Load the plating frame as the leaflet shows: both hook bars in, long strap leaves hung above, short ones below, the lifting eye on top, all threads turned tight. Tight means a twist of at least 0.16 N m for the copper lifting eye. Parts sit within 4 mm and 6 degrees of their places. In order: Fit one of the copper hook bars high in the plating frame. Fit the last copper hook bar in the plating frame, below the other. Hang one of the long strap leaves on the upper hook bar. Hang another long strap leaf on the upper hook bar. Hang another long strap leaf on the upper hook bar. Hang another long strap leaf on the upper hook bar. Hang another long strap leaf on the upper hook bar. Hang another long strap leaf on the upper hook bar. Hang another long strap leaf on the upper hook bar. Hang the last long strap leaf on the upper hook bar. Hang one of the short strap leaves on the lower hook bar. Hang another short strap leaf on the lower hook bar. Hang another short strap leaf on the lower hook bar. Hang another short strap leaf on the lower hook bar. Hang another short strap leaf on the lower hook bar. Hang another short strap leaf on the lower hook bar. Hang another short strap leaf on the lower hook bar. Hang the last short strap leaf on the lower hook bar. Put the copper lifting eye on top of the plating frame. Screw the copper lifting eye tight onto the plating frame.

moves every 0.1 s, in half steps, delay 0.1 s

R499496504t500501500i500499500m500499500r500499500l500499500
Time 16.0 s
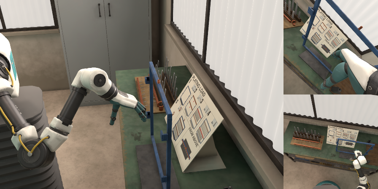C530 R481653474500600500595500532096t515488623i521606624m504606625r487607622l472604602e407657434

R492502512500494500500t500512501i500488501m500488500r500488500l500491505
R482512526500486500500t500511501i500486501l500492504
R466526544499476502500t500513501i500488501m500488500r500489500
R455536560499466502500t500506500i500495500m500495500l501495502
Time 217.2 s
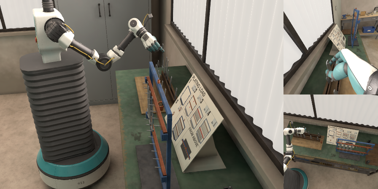C530 R525652651572570506509499400008t515530624i516563625m507543567r490541560l479541554e433676665

R463476395500500485500
R463476395500500485500
R464476397500500485500
R465476402500500485500
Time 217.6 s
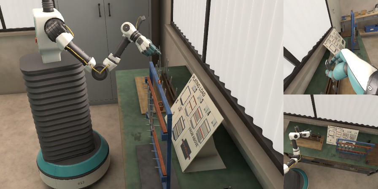C530 R519648629578562507509499400008t515530624i516563625m507543567r490541560l479541554e429681640

R470478420502500488500
R477484443500500492500
R486488469501500496500
hold
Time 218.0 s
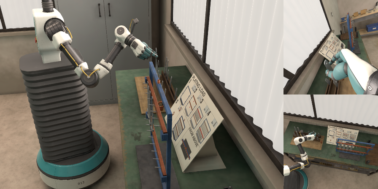C530 R513644613583555507509499400008t515530624i516563625m507543567r490541560l479541554e420675609

R498494499
hold
hold
hold
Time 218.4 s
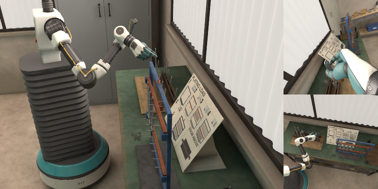C530 R513644611584554507509499400008t515530624i516563625m507543567r490541560l479541554e419672604

hold
B498498500
B496496500
B493492500
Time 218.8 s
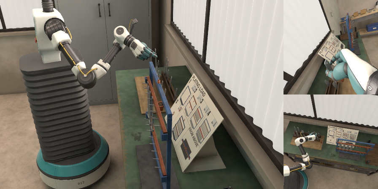C530 R513644611583555507509499400008t515530624i516563625m507543567r490541560l479541554e419672603

B490489500
B486486500
B483483500
B481480500
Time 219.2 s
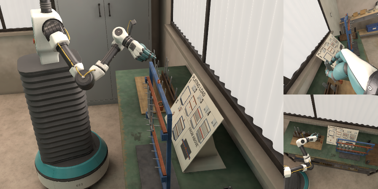C530 R511644605583555507509499400008t515530624i516563625m507543567r490541560l479541554e416672597

B479478500
B476476500
B474473500
B472471500
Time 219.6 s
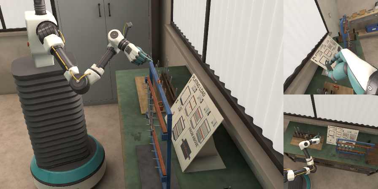C530 R506644595583555507509499400008t515530624i516563625m507543567r490541560l479541554e411672586

B471469500
B469468500
B467466500
B467466501
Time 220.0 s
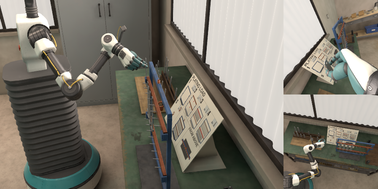C530 R499644579583555507509499400008t515530624i516563625m507543567r490541560l479541554e404672569

B466465501
B466464500
B465464500
B465464500
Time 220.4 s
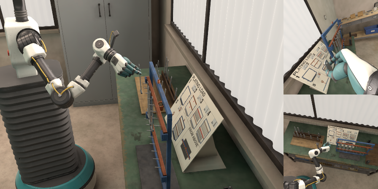C530 R491644561583555507509499400008t515530624i516563625m507543567r490541560l479541554e396672551

B466465500
B467465500
B468467500
B469468500
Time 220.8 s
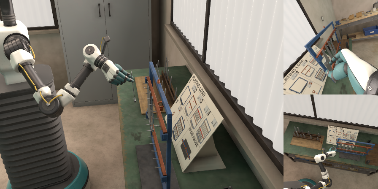C530 R482644538583555507509499400008t515530624i516563625m507543567r490541560l479541554e388672531

B471470500
B472471500
B475474500
B477476500
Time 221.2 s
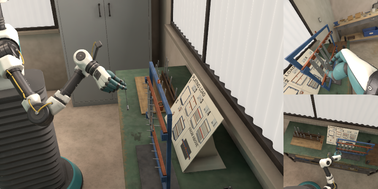C530 R475644522583555507509499400008t515530624i516563625m507543567r490541560l479541554e381672515

B479478500
B482481500
B485484500
B487487500
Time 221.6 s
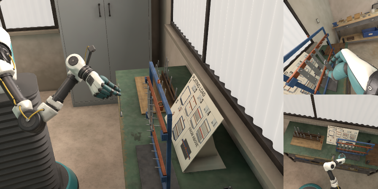C530 R470644510583555507509499400008t515530624i516563625m507543567r490541560l479541554e376672503

B490490500
B493493500
B497496500
hold
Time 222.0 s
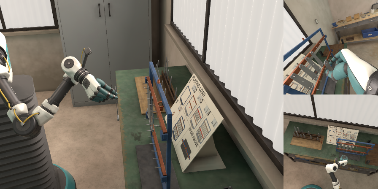C530 R467644504584555507509499400008t515530624i516563625m507543567r490541560l479541554e373672497

hold
hold
hold
hold
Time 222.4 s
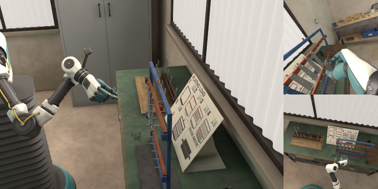C530 R467644504583555507509499400008t515530624i516563625m507543567r490541560l479541554e373672496

R513496485
R533496468
R550496450
R562498439500500500500
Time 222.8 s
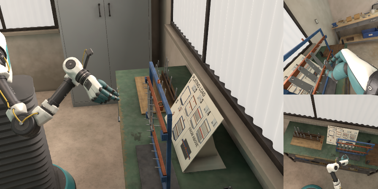C530 R470644501583555507509499400008t515530624i516563625m507543567r490541560l479541554e373670494

R568498433
R569496429
R569496431500500500500
R568498435
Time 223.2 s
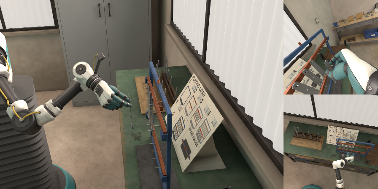C530 R484644488583555507509499400008t515530624i516563625m507543567r490541560l479541554e377665492

R562500454
R553502476
R533502495498500499500
R516500503
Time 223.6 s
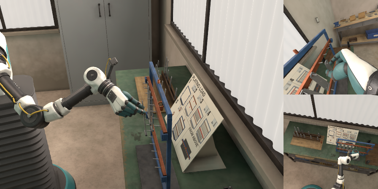C530 R496645478583556508510500400008t515530624i516563625m507543567r490541560l479541554e385662499

hold
hold
hold
hold
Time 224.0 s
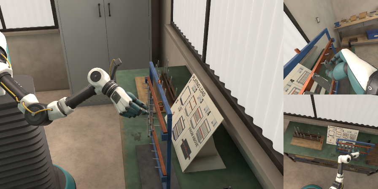C530 R499646478583556507510499400008t515530624i516563625m507543567r490541560l479541554e387662502

hold
hold
hold
hold
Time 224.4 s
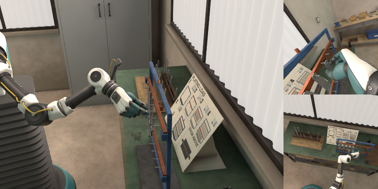C530 R499646478583556507510499400008t515530624i516563625m507543567r490541560l479541554e387662502

hold
R495494503
hold
hold
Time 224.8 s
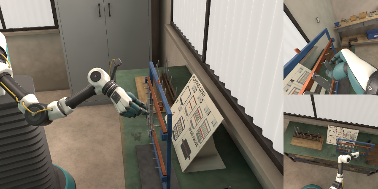C530 R499646478583556507510499400008t515530624i516563625m507543567r490541560l479541554e387662502

hold
R506496502
R514496502500502500500
R518498503
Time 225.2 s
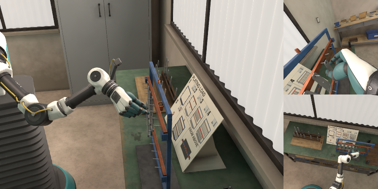C530 R499646478583556507510499400008t515530624i516563625m507543567r490541560l479541554e387662502

R515500505
R510498503
hold
hold
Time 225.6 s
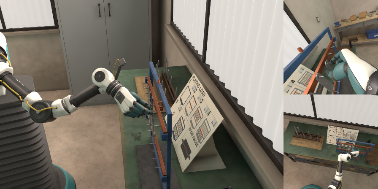C530 R503646478583556507509499400008t515530624i516564625m507543567r490541560l479541554e391661506

hold
R506498502
R513502504
R513502506
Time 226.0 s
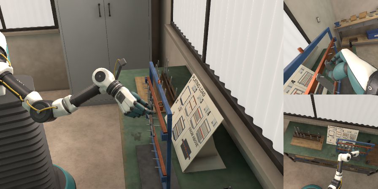C530 R503646478583556507509499400008t515530624i516563625m507543567r490541560l479541554e391661507

hold
hold
hold
hold
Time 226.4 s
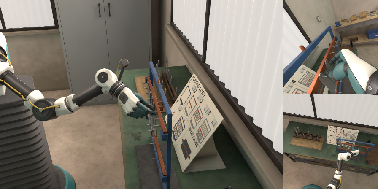C530 R505647479583556507509499400008t515530624i515564625m507543567r490541560l479541554e393661509

hold
Rt500502499i500498499
Rt500501500i500500501
Rt500498500i500502500
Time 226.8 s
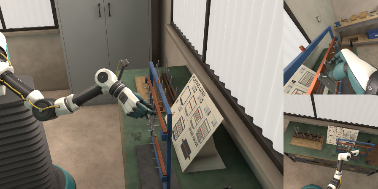C530 R505647479583556507509499400008t515530624i515564625m507543567r490541560l479541554e393661509

Rt500496500i500504500
Rt500495500i500504499
Rm500500501r500500501l500500501
Rm500499503r500500502
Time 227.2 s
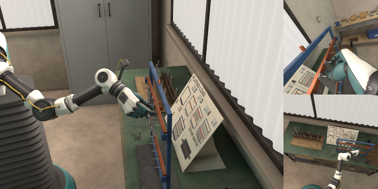C530 R505647479583556507509499400013t515527624i515568625m507543567r490541560l479541554e393661509

Rt500499500m499500505r500500504l500500503
R485494500m499500505
R466492496m500500502r500500503
R442490497m500500502r500500502l500500502
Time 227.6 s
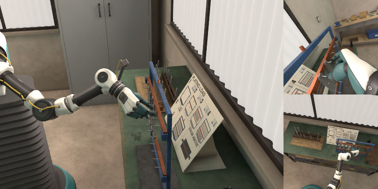C530 R505647479583556507509499400016t515525624i515569625m506543571r490540563l478541556e392661509

R427488501m500501502r500500502
R431498527499500502500
R452514563l500499501
R474532594501500504500
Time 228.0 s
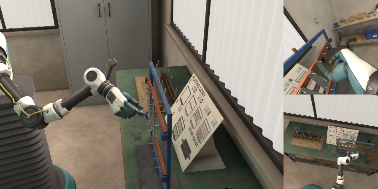C530 R493646479583556506508498400016t515525624i515569625m506543574r490540566l478541558e382663497

R483538612500500506500
R485540614l501499501
R481540613498500506500
R479540613
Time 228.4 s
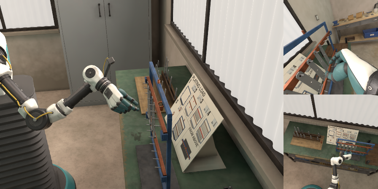C530 R488653499581558506508499400016t515525624i515569625m506544574r490540566l478539559e383674511

R481540613500500506500
R480540615
R481540613501500504500
R481540613499500504500
